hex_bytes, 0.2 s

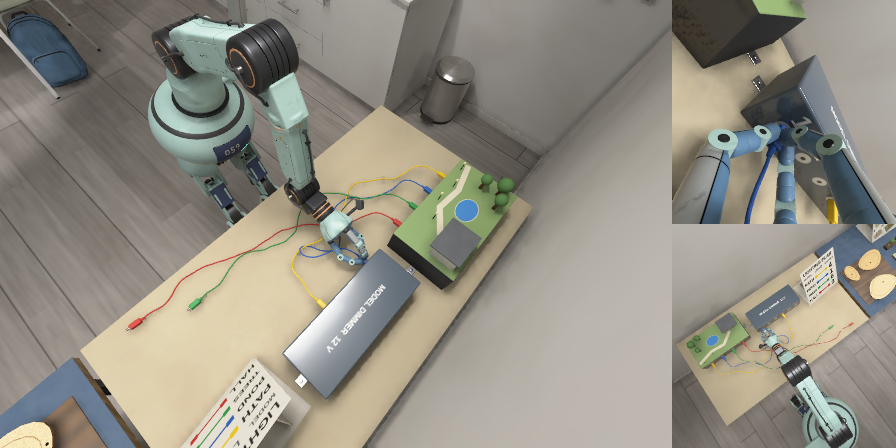R 121 823 319, 68 37 -64, -46 -46 -76, 2, tips 0 -13 145, 1 1 143, -10 8 145. Base. Camera 880, 5 89 45, 100 -6 0

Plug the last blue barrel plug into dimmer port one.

8018077CA800800800FFF80072A8868E18798DD6FA8A38DF800800800
